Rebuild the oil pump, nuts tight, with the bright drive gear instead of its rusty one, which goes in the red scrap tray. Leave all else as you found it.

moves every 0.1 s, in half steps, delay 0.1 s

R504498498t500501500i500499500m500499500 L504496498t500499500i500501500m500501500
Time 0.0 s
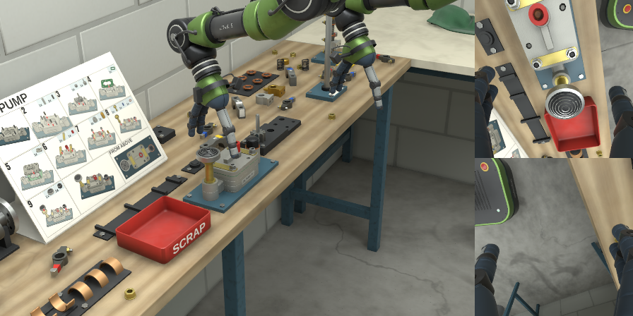C528 R568661634500600500440500580126t500425646i512574647m488574647e623576597 L481661576500600500560500420126t500575645i512426647m488426647e531569538

R498500496502494504500t500509500i500491500m500491500 L506496497504506504500t500495500i500505500m500505500
R491504491503482510500t500512500i500488500m500488500 L513496491509514513500
R483510486504472515500t500511500i500489500m500489500 L520498486514524520500t500495500i500505500m500505500
R476512479506462521500t500510499i500490499m500490499 L530496479514536522500t500495500i500504500m500504500
R469514470509446527500t500511500i500489500m500489500 L539492472510554521500t500495500i500505500m500505500
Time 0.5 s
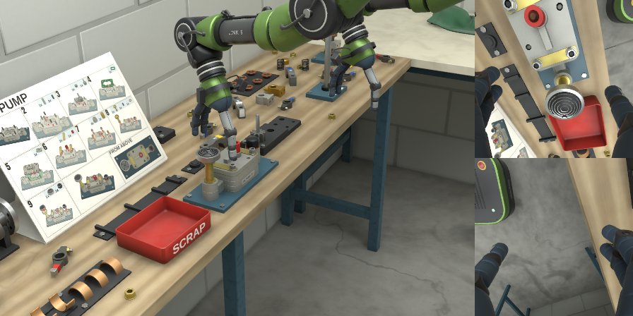C528 R566662632494600501431495573105t500438646i512560647m488560647e624578594 L483661575493600506551508414119t500569646i512432647m488432647e540580530

R464516462511434531500t500511500i500489500m500489500 L548492467502570516500t500496500i500504500m500504500
R465516456510424533500t500512500i500488500m500488500 L552494465495580510500t500496500i500504500m500504500
R467512452511418531500t500511500i500489500m500489500 L554494464489586505500t500496500i500504500m500504500
R471510449511416527500t500511500i500489500m500489500 L554494464486588502500t500496500i500504500m500504500
R478506445514414524500t500511500i500488500m500488500 L554494462486588502500t500496500i500504500m500504500
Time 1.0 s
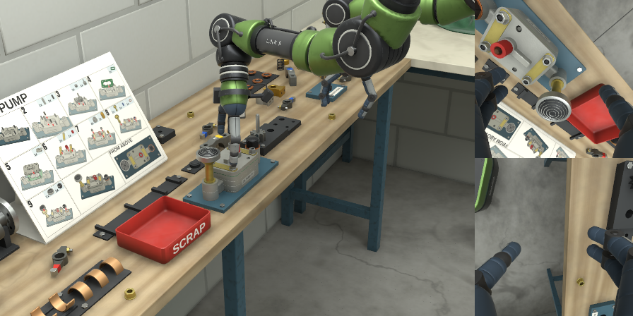C528 R559665625475597500410476537075t500454646i512545647m488545647e627583587 L491660569490599509508510401107t500563646i512438647m488438647e554590521

R486504442514414520500t500512500i500488500m500488500 L554494462486588502500t500496500i500504500m500504500
R494500441514414518500t500512500i500488500m500488500 L554494462488588503500t500496500i500504500m500504500
R500498442515412514500t500502500i500498500m500498500 L554494462488590501500t500496500i500504500m500504500
R506496444515412510500t500506499i500495499m500495499 L554494462490590501500t500496500i500504500m500504500
R512496445515412506500t500501500i500499500m500499500 L554494464490590501500t500496500i500504500m500504500
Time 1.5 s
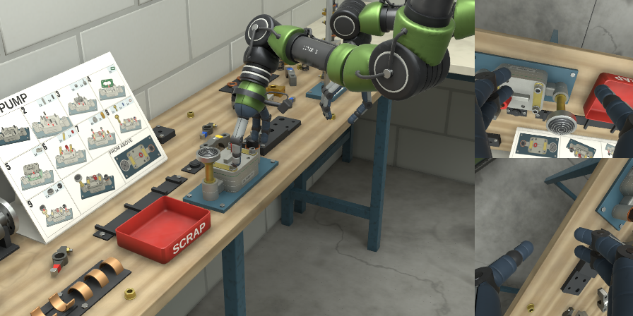C528 R556665613465593490411464474049t500467646i512532647m488532647e636590576 L502659562494600506445501416095t500556646i512444647m488444647e571597507

R520494448516412504500t500506499i500496499m500496499 L554494462490588501500t500496500i500504500m500504500
R526492450518412500500t500502500i500498500m500498500 L554494464492588501500t500496500i500505500m500505500
R531490455521414496500t500503500i500498500m500498500 L554494462492588499500t500496500i500505500m500505500
R537488460523414494500t500500501 L554494462494590499500t500496500i500505500m500505500
R540486466523414490500t500503500i500498500m500498500 L554494462494590499500t500496500i500505500m500505500
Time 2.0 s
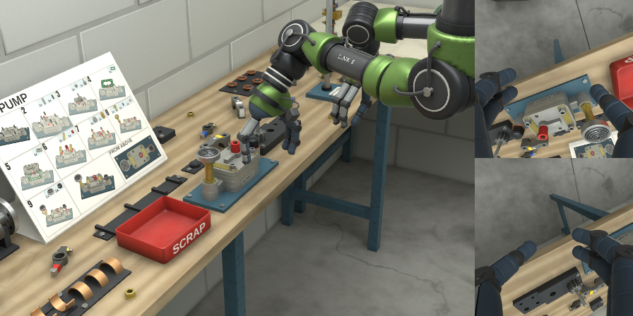C528 R560664604472595483437469429041t500471645i512529646m488529646e643594570 L511658555497600503410498456084t500551646i512450647m488450647e581599494

R545482471526416487500t500499500i500499500m500499500 L554494464494590497500t500496500i500505500m500505500
R547478477528416485500 L552494465494584497500t500496500i500505500m500505500
R550476483528418481500t500499500 L546494469496576498500t500495500i500505500m500505500
R547474489528422481500 L535496476498558498500i500505500m500505500
R543474495528432481500 L522496484498538498500t500495500i500505500m500505500
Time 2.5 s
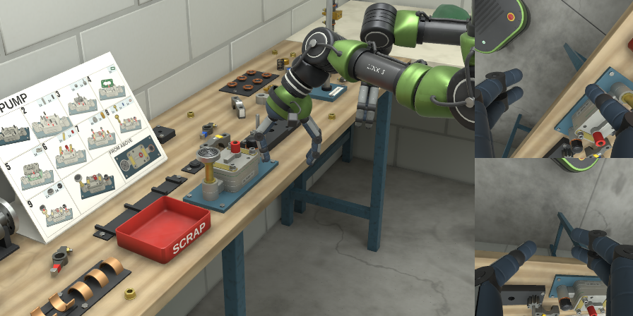C528 R569661599490599489484487402040t500471646i512528646m488528646e653597564 L521658548500600500401499511071t500545646i512457647m488457647e592597480

R534478498524448484500 Lt500495500i500505500m500505500
Lt500495500i500505500m500505500
Lt500495500i500505500m500505500
Lt500495500i500505500m500505500
R502498498500498500500 Lt500495500i500505500m500505500
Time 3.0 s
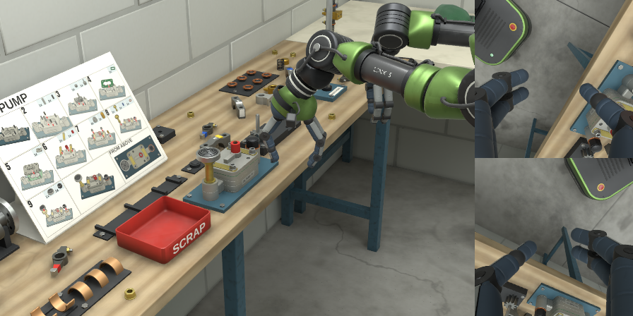C528 R574658600500600500511500401040t500471646i512528646m488528646e660598562 L523657547501600500403501523057t500538646i512464647m488464647e595596477

Lt500495500i500505500m500505500
Lt500495500i500505500m500505500
Lt500495500i500505500m500505500
Lt500495500i500505500m500505500
Lt500494500i500505500m500505500
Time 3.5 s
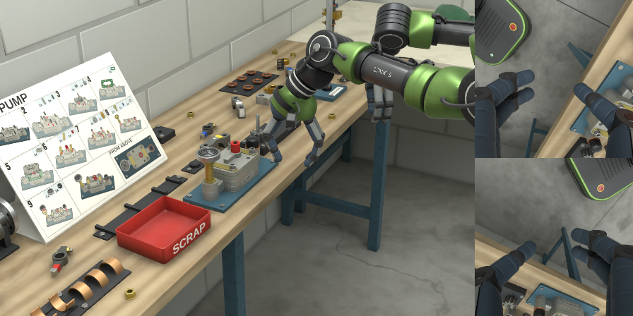C528 R574658599500600500512500401040t500471646i512528646m488528646e660598562 L523657547501600500403501523044t500532646i512470647m488470647e595596477

R504498498 L502498498t500494500i500505500m500505500
L504498498t500494500i500505500m500505500
Lt500494500i500505500m500505500
Lt500494500i500505500m500505500
Lt500494500i500505500m500505500
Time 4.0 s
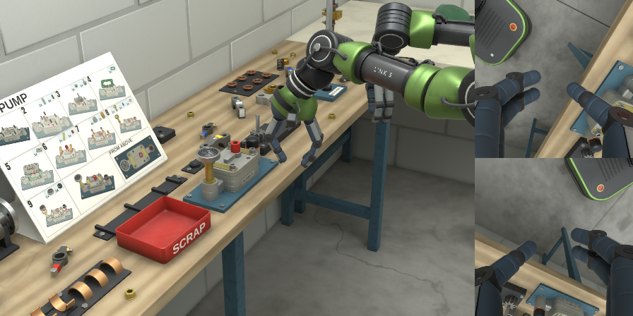C528 R574658599500600500512500401040t500471646i512528646m488528646e660598561 L523657547501600500403501523027t500522646i512478647m488478647e595596477

Lt500494500i500505500m500505500
Lt500494500i500505500m500505500
Lt500494500i500505500m500505500
Lt500494500i500505500m500505500 B502501502
Lt500494500i500505500m500505500 B510503510
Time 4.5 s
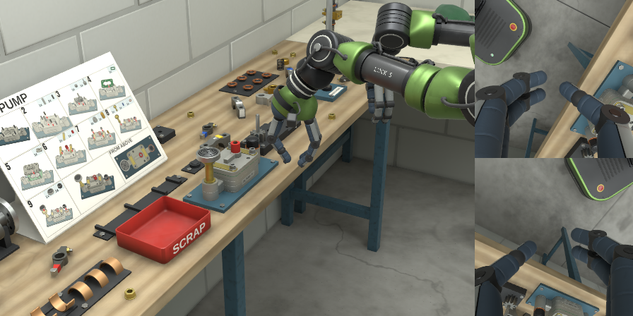C528 R574658599500600500512500401040t500471646i512528646m488528646e660598561 L523657547501600500403501523013t500514646i512484647m488484647e595596477

Lt500494500i500506500m500506500 B521507522
Lt500494500i500506500m500506500 B533512534
Lt500495500i500506500m500506500 B542516544
Li500506500m500506500 B550519551
Lt500497499i500502499m500502499 B554521556
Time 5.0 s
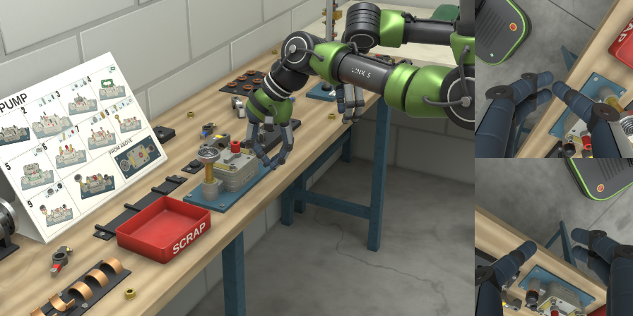C528 R548657600500600500524500403040t500471646i512528646m488528646e637598574 L504657542500600500401500511000t500506646i512493647m488493647e584596482

Lt500494497i500505498m500505498 B556522559
Lt500494497i500505498m500505498 B555522559
Lt500492496i500507497m500507497 B552520555
Lt500498499i500502499m500502499 B546518549
B538514540
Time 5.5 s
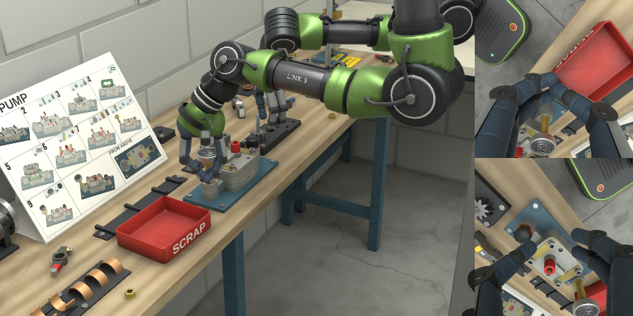C528 R505658595500600500543500410040t500471646i512528646m488528646e599598587 L474658529501600500400501490000t500503645i512495646m488495646e565596485

B528510530
B517506518
hold
hold
hold
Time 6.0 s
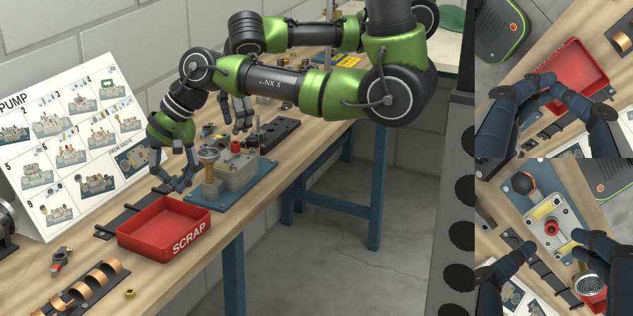C528 R493658591500600500549500413040t500471646i512528646m488528646e588598589 L466657523501600500401501485000t500504645i512495646m488495646e560596486

hold
hold
hold
hold
hold
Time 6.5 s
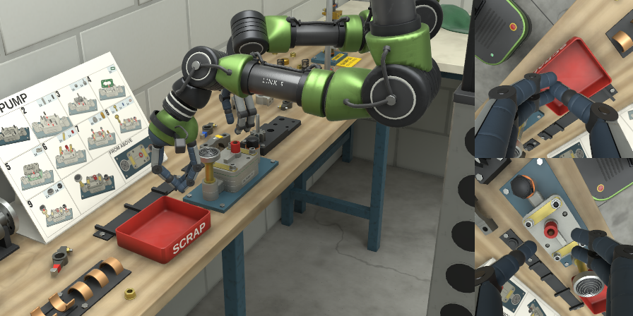C528 R493658591500600500549500413040t500471646i512528646m488528646e587598589 L466658524501600500401501485000t500504645i512495646m488495646e559596486

hold
hold
hold
hold
hold
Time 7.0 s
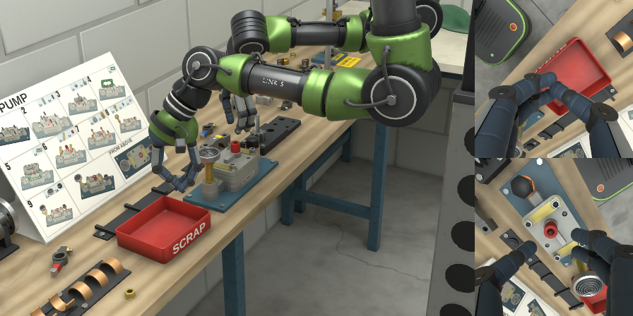C528 R493657591500600500549500413040t500471646i512528646m488528646e587598589 L466657523501600500401501485000t500504645i512495646m488495646e559596486

R500520502
R500542504
R497562506
R497566508
R497560506
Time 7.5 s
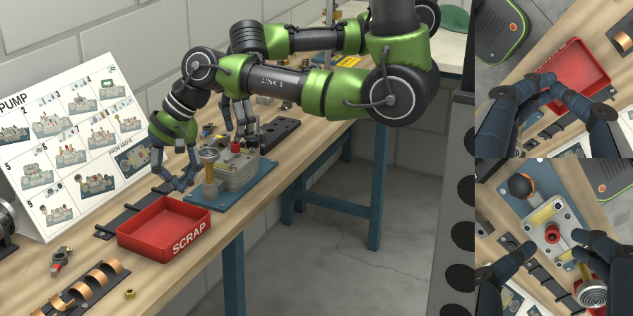C528 R493665592500600500549500413040t500471646i512528646m488528646e586598589 L466657523501600500401501485000t500504645i512495646m488495646e559596486

R500548504
R502532500
hold
hold
hold
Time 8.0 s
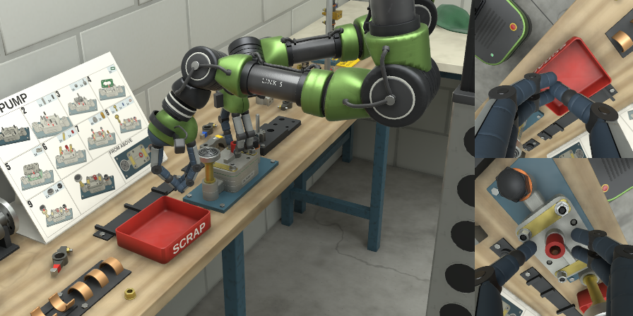C528 R492672592500600500549500413040t500471646i512528646m488528646e585598589 L466657523501600500401501485000t500504645i512495646m488495646e559596486

hold
Rt500505500i500495500m500495500
hold
Rt500505500
Rt500505500i500495500m500495500
Rt500505500i500495500m500495500
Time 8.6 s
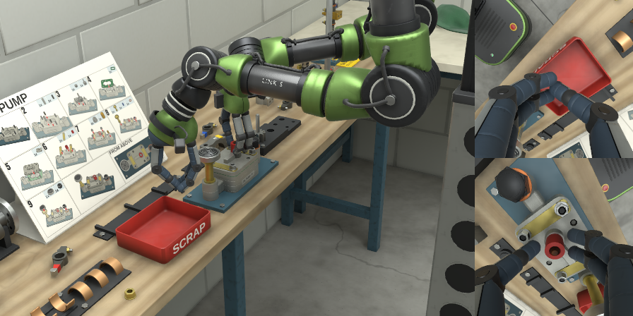C528 R492672592500600500549500413029t500477646i512523646m488523646e585598589 L466657523501600500401501485000t500504645i512495646m488495646e559596486

Rt500505500
Rt500505500i500495500m500495500
Rt500505500i500495500m500495500
Rt500505500
Rt500500499i500495500m500495500
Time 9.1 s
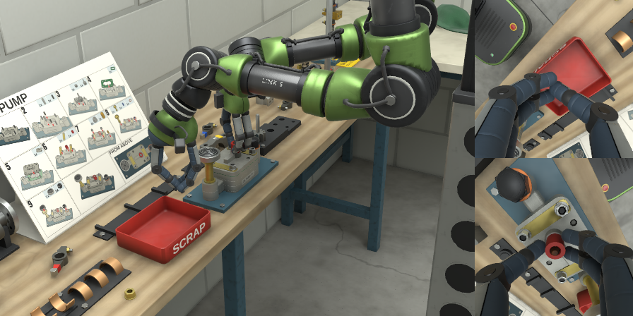C528 R492672592500600500549500413017t500483646i512517646m488517646e585598589 L466657523501600500401501485000t500504645i512495646m488495646e559596486

Rt500499500i500495500m500500501
Rt500503499i500499500m500499500
Rt500509498i500498499m500497499
Rt500511496i500497498m500494497
R502494500t500509497i500496498
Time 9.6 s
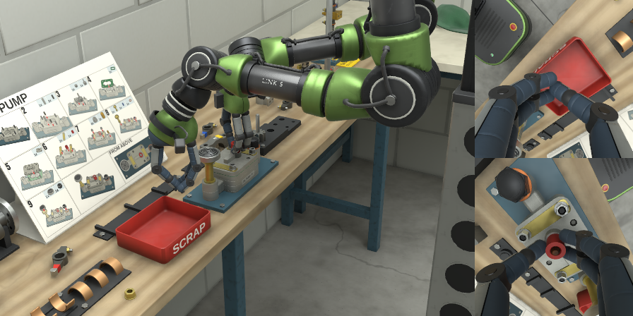C528 R492672592500600500549500413014t500484645i512515647m488515647e585598589 L466657523501600500401501485000t500504645i512495646m488495646e559596486

R502482500i500495498
R502470500
R502462500m500493498
R502462500
R502462500
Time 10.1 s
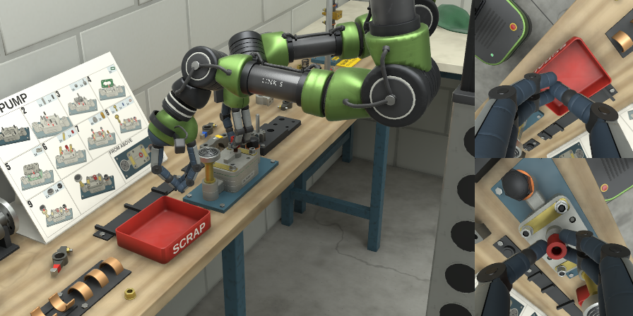C528 R492667592500600500549500413013t500485645i512514646m488515647e586598589 L466657523501600500401501485000t500504645i512495646m488495646e559596486

R502470500t500509497i500493498m500492498
Rt500510496i500492497m500491497
R502490500
hold
hold
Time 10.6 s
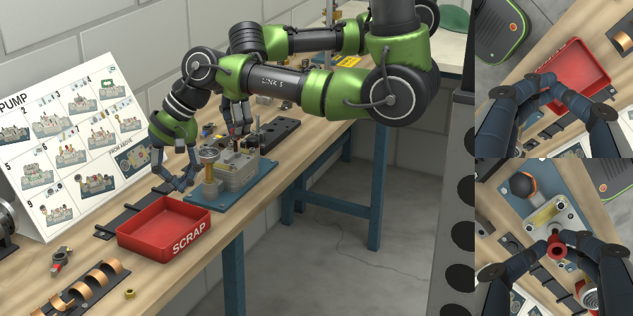C528 R492663592500600500549500413012t500486645i512514646m488515647e586598589 L466657523501600500401501485000t500504645i512495646m488495646e559596486

Rm500490496
hold
R513496507500502500500
R532494520500506500500
R560500539500512500500
R588516558500518500500
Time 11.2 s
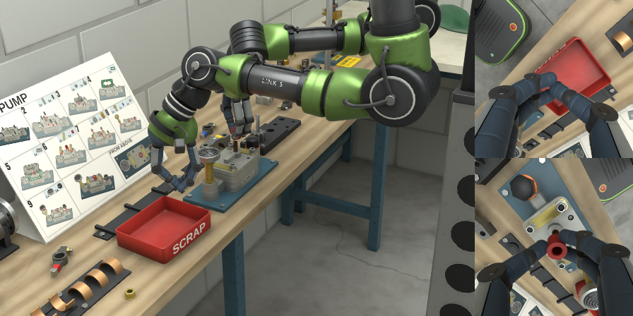C528 R494663593500600500548500412012t500486645i512514646m488515647e587598589 L466657523501600500401501485000t500504645i512495646m488495646e559596486

R605540570500522500500
R613560575500522500500
R605580570502520500500
R594596563502518500500
R573602548502514500500
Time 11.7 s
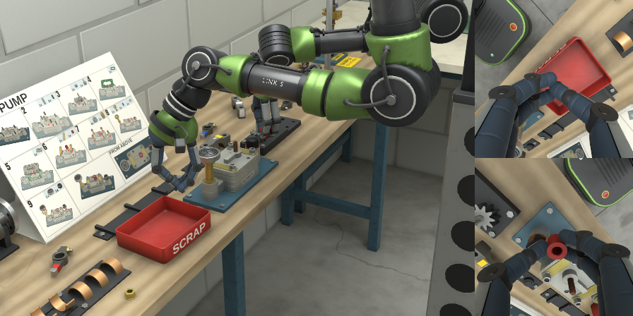C528 R512671606500600499536499407012t500486645i512514646m488515647e603598591 L466657523501600500401501485000t500504645i512495646m488495646e559596486

R551596532500510500500
R531580515500506500500
R515560508
R506538501
R504520500
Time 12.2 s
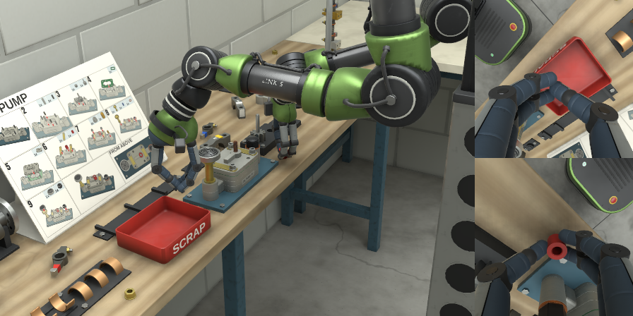C528 R521689612500600500529499404012t500486645i512514646m488515647e605598590 L466657524501600500401501485000t500504645i512495646m488495646e559596486

hold
hold
hold
Rt500507498i500494498m500493498 L497492492
Rt500502499i500498499m500498499 L492486483
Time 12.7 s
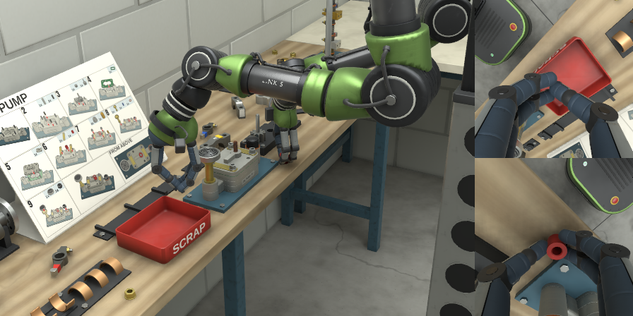C528 R522691612500600500529500404012t500486645i512514646m488515647e605598590 L466657523501600500401501485000t500504645i512495646m488495646e559596486

Rt500499500i500501500m500501500 L487492474
R500496498t500498500i500502500m500502500 L487502474
R500484498t500497500i500503500m500503500 L490508479
R500470498i500503500
R502460500
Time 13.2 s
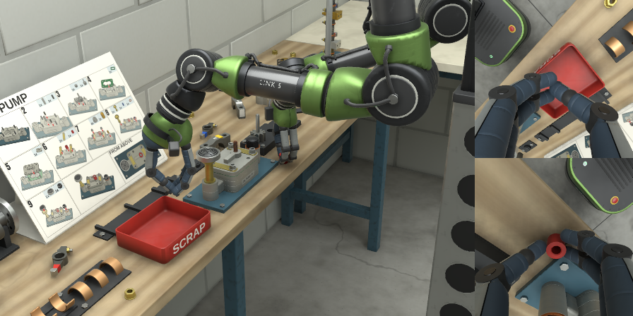C528 R522689612500600500529500404018t500482645i512517646m488518647e606598590 L463657519501600500401501485000t500504645i512495646m488495646e560596488

R502456498 L502500498
R497446490t500499500i500501500
R484436476
R463426452500496500500t500499500
R444424425t500499500
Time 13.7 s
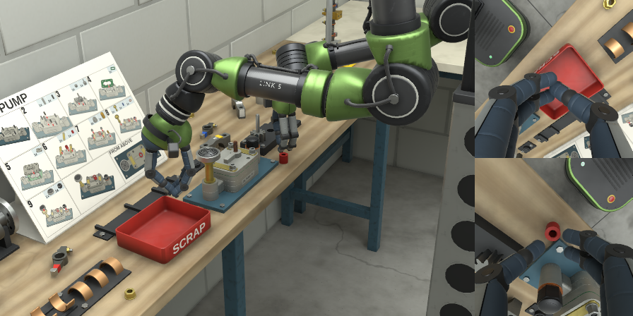C528 R520680611500600500529500404021t500481645i512518646m488519647e608598590 L464657519501600500401501485000t500504645i512495646m488495646e560596488

R428430404500494500500
R419440391500494500500
R414454382500492500500
R413466380500492500500
R411482378498492500500
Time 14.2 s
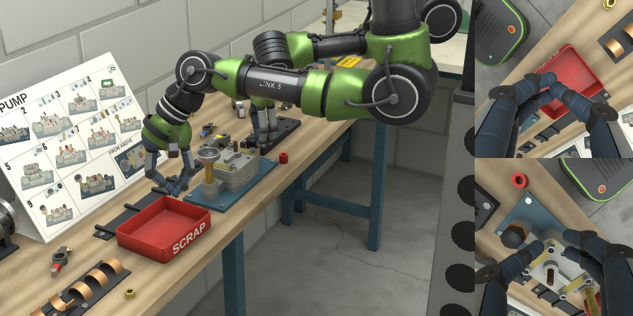C528 R506668592500600501533501406022t500480645i512519646m488519647e598599590 L463657519501600500401501485000t500504645i512495646m488495646e560596488

R414494382498494500500
R430512404498494500500
R450524428
R474522459
R490514481
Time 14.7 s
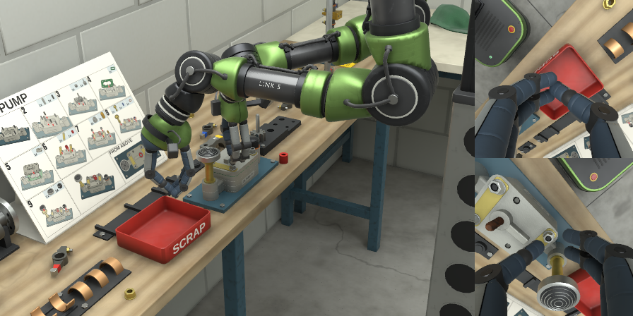C528 R491669572500600500537500407022t500480645i512519646m488519647e577596583 L463657519501600500401501485000t500504645i512495646m488495646e560596488

hold
hold
hold
hold
R493504493
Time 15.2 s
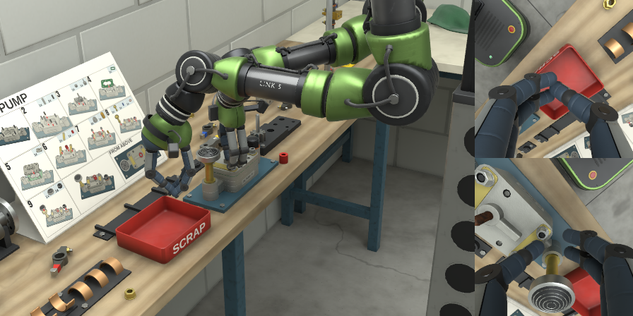C528 R490670571500600500537500407022t500480645i512519646m488519647e577596583 L464657519501600500401501485000t500504645i512495646m488495646e560596488

R485508488
R485516488
R493520491
R511518487
R530512481
